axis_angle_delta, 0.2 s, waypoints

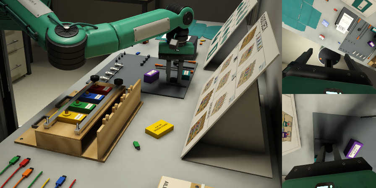R 651 -308 22, 0 -1 -100, -100 3 0, 24. L 563 111 318, 0 0 -100, 0 -100 0, 110. Base. Camera 526 -1298 431, 2 90 -43, 100 0 3

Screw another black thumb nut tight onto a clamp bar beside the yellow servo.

right position: -1.0 -2.0 4.0; rotation: 0.00 0.01 1.00 10.6; gripper: 0.0
left position: -0.1 0.0 0.1; rotation: -0.49 -0.87 -0.04 0.1
base: 0.0 0.0 0.0
